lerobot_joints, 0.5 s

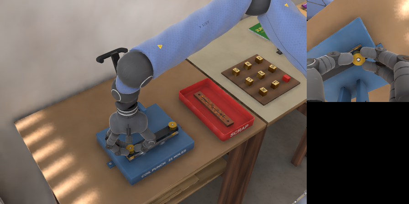R joints 116 -2 -96 99 -78 25 137, 592 256 883, -1 1 -100, 56 83 0, 15, tips 0 -21 158, 15 14 160, -15 20 160. Torso joints 446. Camera -10 579 1779, 58 -40 -71, -57 -82 -1
{"j1.pos": 116.2, "j2.pos": -2.0, "j3.pos": -96.0, "j4.pos": 99.3, "j5.pos": -78.0, "j6.pos": 25.0, "j7.pos": 137.0, "grip.pos": 10, "thumb_x.pos": 0.0, "thumb_y.pos": -20.6, "thumb_z.pos": 158.3, "index_x.pos": 15.2, "index_y.pos": 13.6, "index_z.pos": 159.6, "middle_x.pos": -15.2, "middle_y.pos": 19.7, "middle_z.pos": 160.3, "t1.pos": 445.8}

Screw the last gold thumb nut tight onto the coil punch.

{"j1.pos": 116.3, "j2.pos": -2.3, "j3.pos": -96.2, "j4.pos": 98.8, "j5.pos": -78.6, "j6.pos": 25.1, "j7.pos": 156.6, "grip.pos": 0, "thumb_x.pos": 0.0, "thumb_y.pos": -2.4, "thumb_z.pos": 147.9, "index_x.pos": 15.2, "index_y.pos": 5.5, "index_z.pos": 154.9, "middle_x.pos": -15.2, "middle_y.pos": -0.6, "middle_z.pos": 148.8, "t1.pos": 444.5}
